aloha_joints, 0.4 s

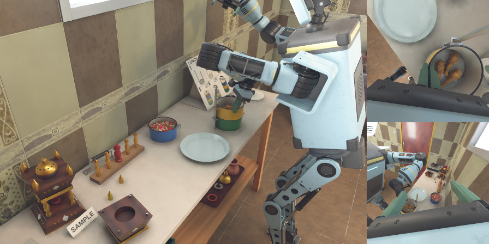R joints 102 23 -31 66 -56 94 -68, 530 -108 546, -21 94 -27, 87 31 40, 110. L joints 120 18 -116 131 -104 82 158, 337 102 131, 23 20 -95, 70 -71 2, 3. Torso joints 466. Base. Camera -143 1324 846, 46 -72 -52, -84 -54 0
[2.103, 0.321, -2.024, 2.285, -1.823, 1.433, 2.766, 0.03, 1.781, 0.408, -0.533, 1.159, -0.983, 1.644, -1.181, 1.00, 0.466, 0.000, 0.000, 0.000]

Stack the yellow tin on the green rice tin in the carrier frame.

[2.101, 0.324, -2.025, 2.283, -1.812, 1.433, 2.755, 0.22, 1.781, 0.408, -0.533, 1.161, -0.983, 1.643, -1.180, 1.00, 0.466, 0.000, 0.000, 0.000]
